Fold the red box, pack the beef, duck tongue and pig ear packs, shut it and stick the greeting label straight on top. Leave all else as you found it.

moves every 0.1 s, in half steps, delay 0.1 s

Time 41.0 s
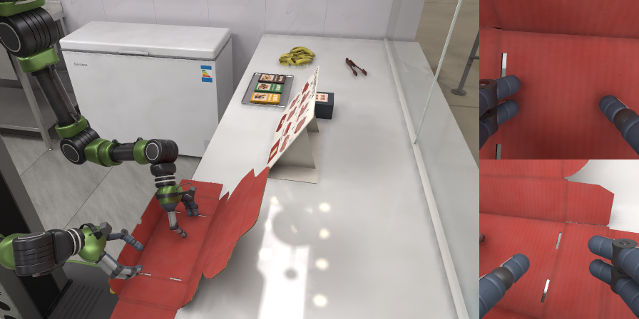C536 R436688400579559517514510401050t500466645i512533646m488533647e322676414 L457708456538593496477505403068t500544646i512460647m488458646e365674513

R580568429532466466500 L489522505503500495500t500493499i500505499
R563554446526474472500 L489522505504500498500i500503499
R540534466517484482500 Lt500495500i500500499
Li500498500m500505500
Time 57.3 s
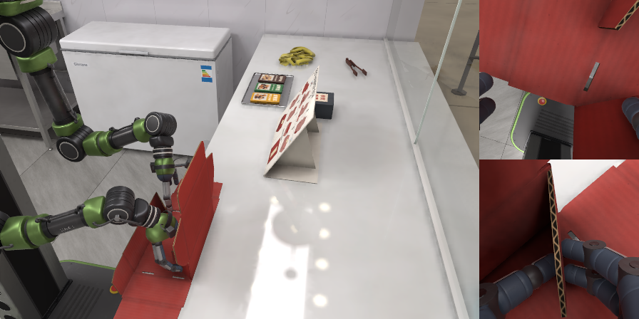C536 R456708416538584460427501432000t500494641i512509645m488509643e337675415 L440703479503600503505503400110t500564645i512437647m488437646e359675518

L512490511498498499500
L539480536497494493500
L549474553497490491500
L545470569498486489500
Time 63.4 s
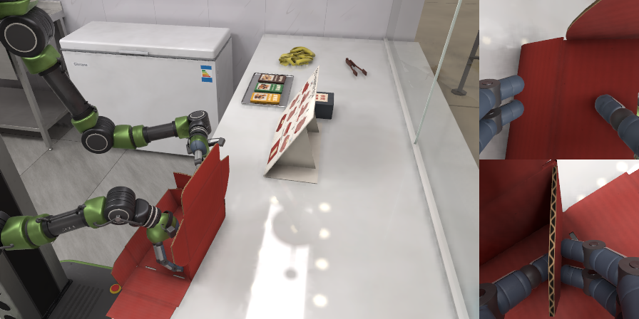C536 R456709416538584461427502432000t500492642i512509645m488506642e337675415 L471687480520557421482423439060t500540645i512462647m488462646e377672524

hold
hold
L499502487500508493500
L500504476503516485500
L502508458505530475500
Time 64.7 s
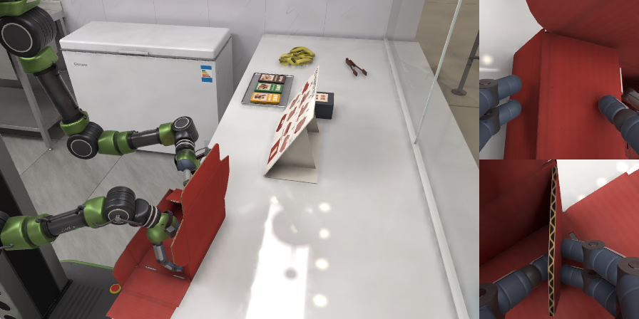C536 R456709416539583461426502432000t500492643i512508645m488506642e337675415 L468694467544570443468453418065t500543645i512460647m488460646e363675519

L496536488558494474500i500505500m500505500
L499536494551498479500t500495500i500504500m500504500
L499538497545498484500t500491500i500507500m500507500
L499546502542498488500t500488501i500511500m500499500
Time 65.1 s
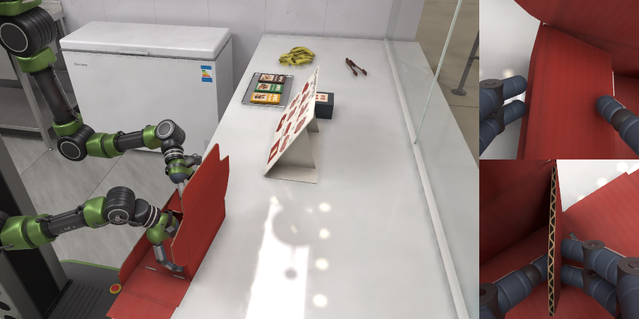C536 R456709416539583461427502432000t500492643i512508645m488506642e338675415 L468696466556575465466482408058t500541645i512466647m488465647e360675518

L501556503543498490500i500505500m500498500
L503560507538498494500t500488501i500500499m500498500
L504566508534498496500t500488501
L511532505524498492500t500501500i500503499m500501500
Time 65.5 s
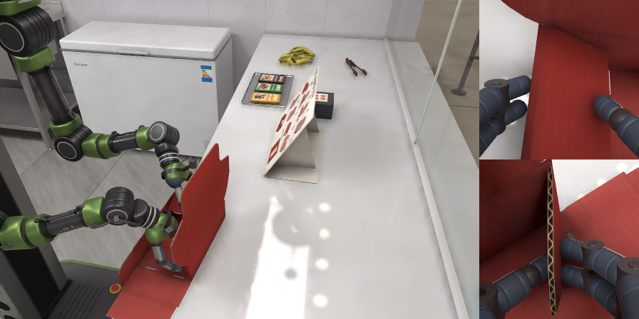C536 R456709416539584461427502432000t500492643i512508645m488506642e337675415 L467703466559578479466500406047t500532646i512470647m488465647e359676518

L503512507516500494500t500499499i500507499m500506499
L502510508513500495500t500501499m500505499
L502510508512500496500t500496499i500507499m500506499
L503510507509498497500t500495499m500505500
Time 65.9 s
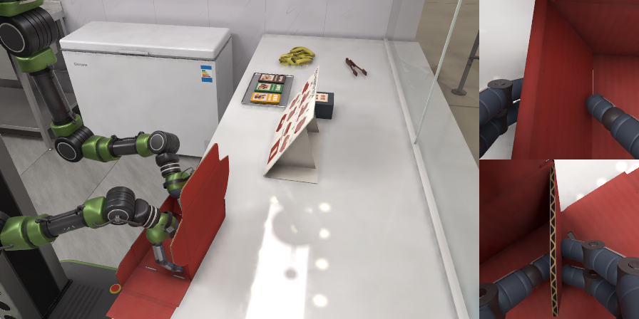C536 R456709416538584461427502432000t500492643i512508645m488507642e337675415 L468705468562577486467510406043t500532645i512474646m488469646e359675518

L501508506i500504500
L499506504502496497500t500494499i500505500m500504500
L501504503499496497500t500493499i500505499m500504499
L501502503499494497500t500493499i500506499m500505499
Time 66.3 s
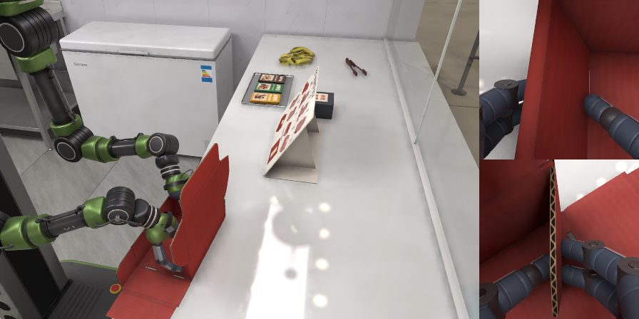C536 R456709416538584461427502432000t500492643i512508645m488507642e337675415 L469706468563577489468513406035t500528644i512479646m488474646e358675518

L501500503498494499500t500492499i500506499m500505499
L501500503497494498500t500492499i500507499m500505500
L501500503497494498500t500491498i500508498m500505499
L499500502497494498500t500491498i500510498m500506499
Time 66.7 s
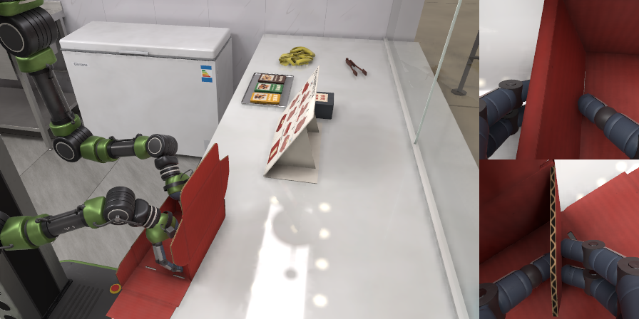C536 R456709416538584461427502432000t500492643i512508645m488507642e337675415 L469707469564576490471512405025t500523644i512482645m488479645e357676518

L499500502497494498500t500491498i500510498m500506499
Lt500491497i500511497m500505499
L501500503497496498500t500489497i500512496m500506499
L501498506489504498500t500488496i500512496
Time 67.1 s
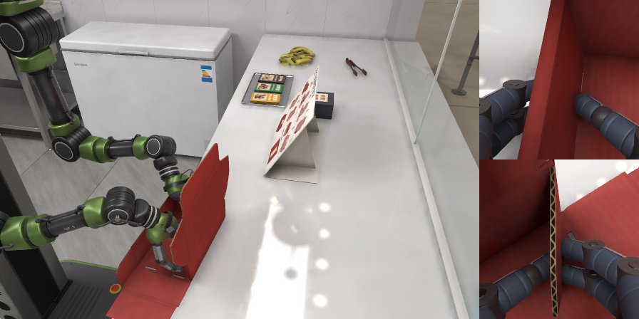C536 R456709416538584461427502432000t500492643i512508645m488507642e337675415 L469707469566575491474511404020t500521644i512484646m488484644e356676518

L502498508481512497500t500487495i500513495m500507498
L500496510475518495500t500486495i500514495m500507498
L502496511473520494500t500486495i500514495m500507498
L502494508480516494500t500486495m500507498
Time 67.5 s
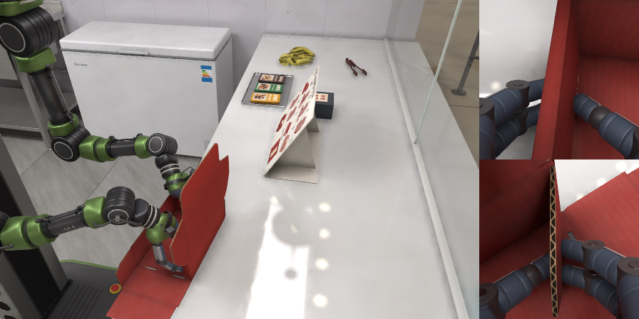C536 R456709416538584461427502432000t500492643i512508645m488507642e337675415 L469706470566572480469502405013t500518643i512488645m488487644e355676519

Lt500485494i500514495m500507498
Lt500484494i500513495m500507498
Li500514495m500507498
Lt500487495i500514495m500507498
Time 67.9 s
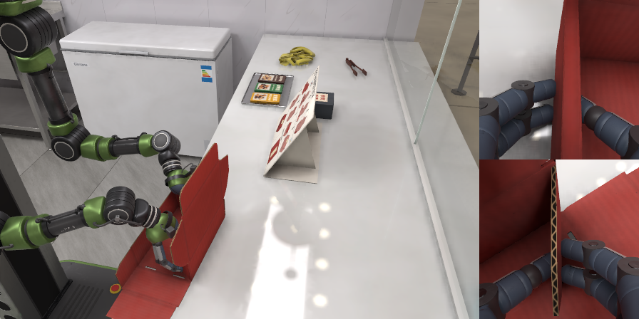C536 R456709416538584461427502432000t500492643i512508645m488507642e337675415 L470706471566569472464497407004t500512642i512491645m488490643e355676520

Li500515494m500508497
L498498499t500486494i500516493m500509497
Lt500484493i500518492m500511496
Lt500482492i500519491m500512496
L497496498t500482491i500520490m500513495
Lt500480490i500521489m500514494
Lt500482491i500520490m500512494
Lt500480490i500522489m500514493
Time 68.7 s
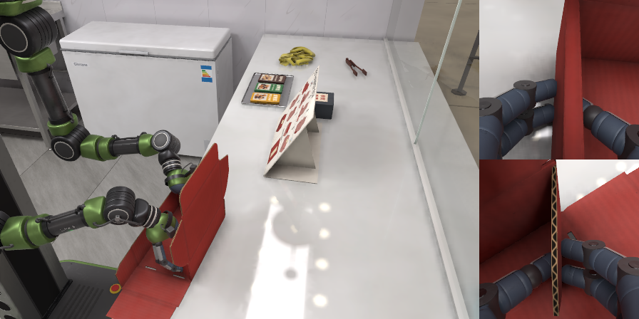C536 R456709416538584461427501432000t500492643i512508645m488507642e337675415 L469706471566569472464497407003t500512643i512492646m488491644e355676520

Lt500479489i500523488m500516493
hold
Lm500515493
Lt500484492i500518491m500511495
L498500499501498496500t500488495i500515494m500508497
L496500499500496490500t500490497i500512495m500506498
L496500499500494486500t500492497i500511495m500505498
L497504501500494486500t500494498i500511495m500504499
L498508499500496486500t500494498m500503499
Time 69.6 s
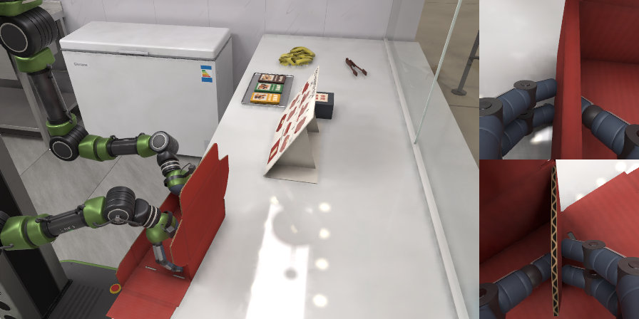C536 R456709416538584461427501432000t500492643i512508645m488507642e337675415 L469706471570567473466498406005t500513644i512491646m488491644e352676520

L498512499499498487500t500495498i500510495m500502499
L498516499497498486500i500509496
L497520498t500495498i500508496m500501499
L497520498497498486500m500501500
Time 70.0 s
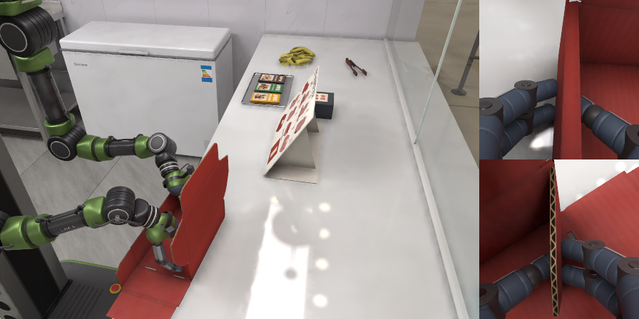C536 R456709416538584461427502432000t500492643i512508645m488507642e337675415 L469706471572565473466499406005t500514644i512492646m488491644e351676520

L498518496498498489500t500497499i500504498
L498514496498498492500t500499500i500500501m500501500
L499508497501498496500t500501500i500498500m500499500
L499502497501498498500t500503500i500497500m500497500
